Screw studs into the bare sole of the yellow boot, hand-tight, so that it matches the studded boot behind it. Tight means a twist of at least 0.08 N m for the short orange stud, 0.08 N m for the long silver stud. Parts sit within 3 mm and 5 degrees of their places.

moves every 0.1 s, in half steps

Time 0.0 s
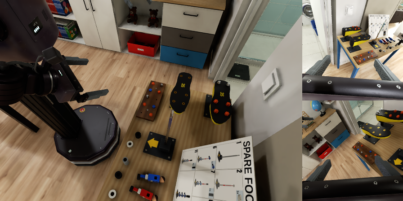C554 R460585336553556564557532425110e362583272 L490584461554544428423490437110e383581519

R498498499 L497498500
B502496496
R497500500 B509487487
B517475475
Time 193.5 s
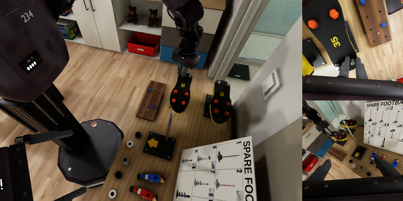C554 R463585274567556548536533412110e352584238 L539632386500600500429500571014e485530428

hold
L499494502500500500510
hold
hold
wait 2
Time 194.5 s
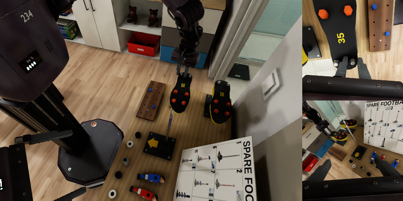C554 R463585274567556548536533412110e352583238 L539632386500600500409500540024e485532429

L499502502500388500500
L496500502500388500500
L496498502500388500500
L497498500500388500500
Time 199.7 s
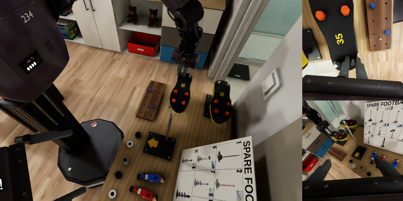C554 R463585274567556548536533412110e352584238 L539632386500600500421500561014e485532429

L499498502500542500500
hold
hold
hold
hold
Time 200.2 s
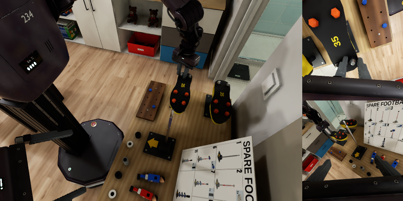C554 R463585274567556548536532412110e352584238 L539632386500600500427500569024e485531428

hold
hold
L496498502500452500500
L496498502500402500500
L499500502500388500500
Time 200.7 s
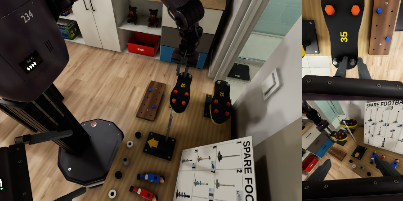C554 R463585274567556548536533412110e352584238 L539632386500600500404500527024e485533430

L499500502500388500500
L497498500500386500500
L497498500500386500500
L499500502500386500500
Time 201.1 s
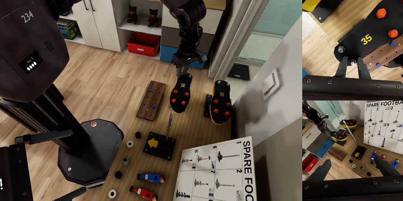C554 R463585274567556548536533412110e352584238 L539632386500600500417500444024e486538432

L499500502500388500500
L497498500500388500500e502504497
L497498500500388500500
L497498500500388500500e503496492
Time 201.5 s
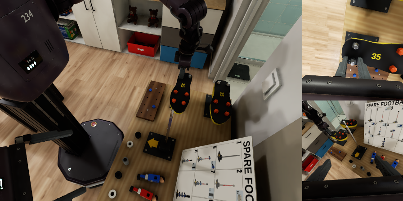C554 R463585274567556548536532412110e352584238 L539632385500600499489499401024e486541433

L498500503500386500500
L499498502500386500500e502504497
L499500502500388500500e503498492
L497498500500388500500e502498494
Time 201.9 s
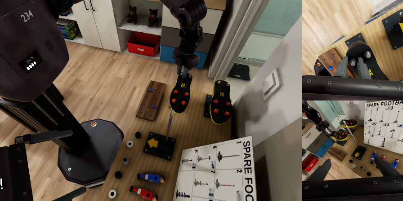C554 R463585274567556548536533412110e351583238 L539632386500600500569500428024e486541433

L497498500500388500500e501504498
L499498502500386500500e502506497
L499500502500386500500e503498492
L497500500500386500500
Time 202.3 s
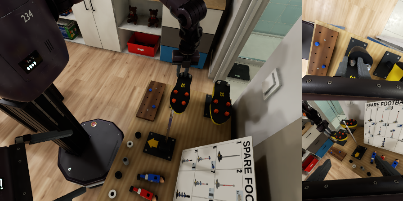C554 R463585274567556548536533412110e352584238 L539632386500600500600500507024e486541433

L497498500500388500500e501502498
L498500503499388502500e502496494
L499498502500388500500e502496494
L497498500500386500500
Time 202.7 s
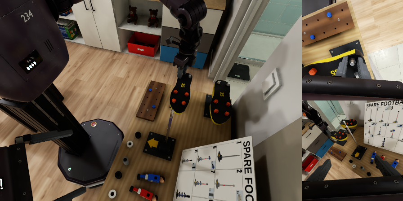C554 R463585274567556548536532412110e352584238 L539632386500600500559500581024e486541433

L497498500500394500485e502498494
L498500503500436500500
L499498502498480499500
hold
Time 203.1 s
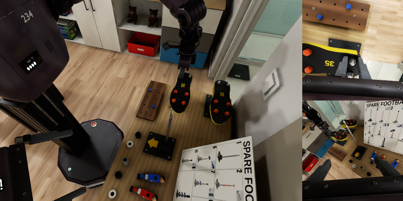C554 R463585274567556548536533412110e352584238 L539632386500600500523500597023e486541433

L497498500500500500500
hold
L499498502500508500500
L499498502500548500500
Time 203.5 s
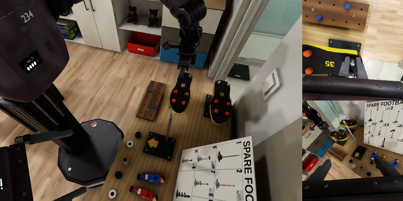C554 R463585274567556548536532412110e352584238 L539632385500600500530500595015e486541433

L499498502500590500494e502480487
L499498502500610500500
L499498502501612498500
L499498502500612500500e499478487
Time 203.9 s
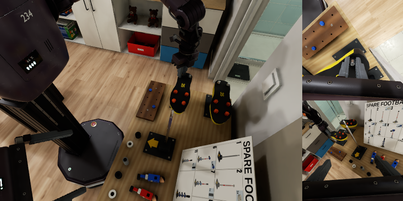C554 R463585274567556548536532412110e351583238 L539632386500600500591500542014e486536431

L499498502500614500500e500486490
L499498502501612498500
L499498502500612500500e501502498
L497498500498614499500e502508501
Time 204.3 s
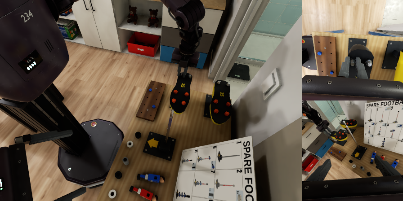C554 R463585274567556548536532412110e352583238 L539632386500600500591500458014e486534430

L497498500498612499500
L497498500500612500500e502504497
L497498500501614498500
L497498500498614499500e501502498
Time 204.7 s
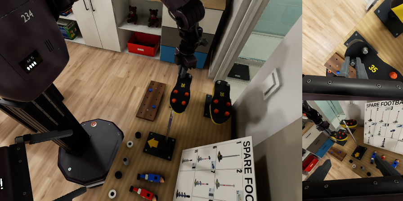C554 R463585274567556548536532412110e352583238 L539632385500600500526500403014e485534430

L497498500500614500500
L497498500500612500500e502504497
L497498500500612500500
L498498503498614499500e501502498
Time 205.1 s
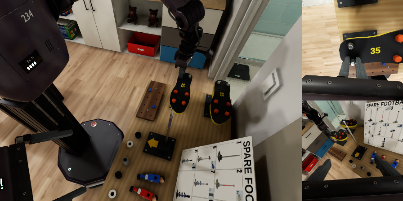C554 R463585274567556548536532412110e352584238 L539632385500600500443500418014e486534430

L498498503498614499500e502508501
L498498503500612500500
L499498502500612500500e502504497
L499498502500614500500
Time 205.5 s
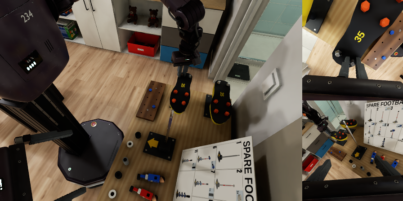C554 R463585274567556548536532412110e352584238 L539632385500600500400500491014e485535430

L499498502500612500500e501504498
L499498502501612498500
L499498502500606500510
L499498502500566500500
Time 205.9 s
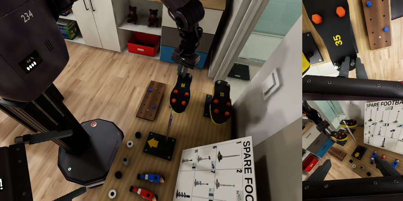C554 R463585274567556548536533412110e352584238 L539632385500600500424500565015e485533430

hold
hold
hold
hold
L496498502498452499500
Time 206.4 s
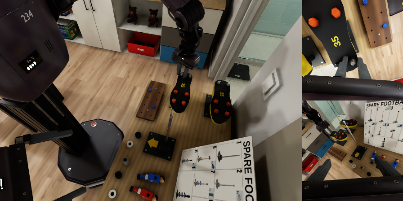C554 R463585274567556548536532412110e352584238 L539632385500600500423500564024e485533429

L496498502498404499500
L498500503500388500500
L499498502500386500500
L497498500499386502500
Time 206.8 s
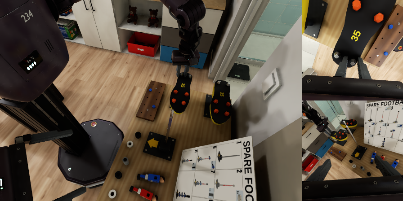C554 R463585274567556548536533412110e352584238 L539632385500600500401500483024e486538432

L497500500499388502500
L499500502500388500500e503514500
L499498502500386500500e501504498
L497498500500388500500e501504498
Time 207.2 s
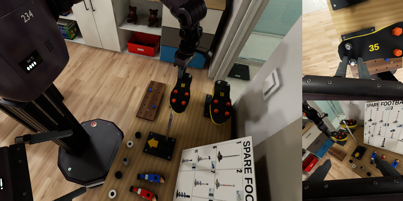C554 R463585274567556548536533412110e352584238 L539632385500600499449500414024e486541433

L497498500500388500500e502496494
L498500503500386500500
L499498502500386500500e503498492
L497500500500388500500
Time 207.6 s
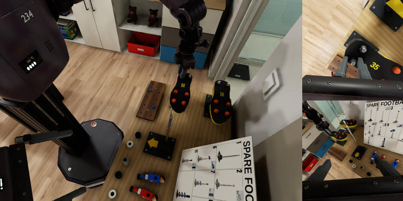C554 R463585274567556548536533412110e352584238 L539632386500600500533500406024e486541433

L497498500500388500500e502504497
L498500503500386500500e502496494
L499498502500386500500
L497498500500388500500e503500492
